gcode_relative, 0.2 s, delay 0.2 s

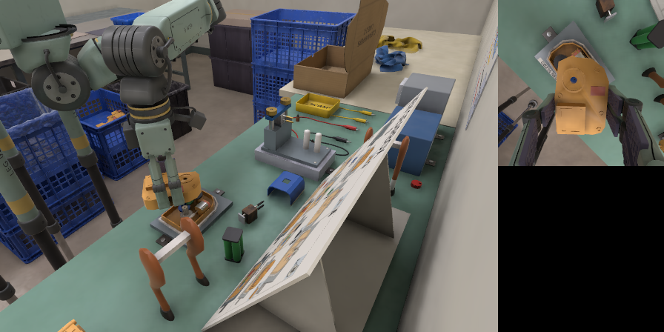R 503 -216 99, 0 0 -100, 33 -94 0, 68. Base. Camera 686 -655 461, -5 81 -58, 100 4 -3

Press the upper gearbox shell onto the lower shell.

G91 G1 X4.4 Y2.9 Z-2.3 A0.0 B0.1 C8.1 S67.0
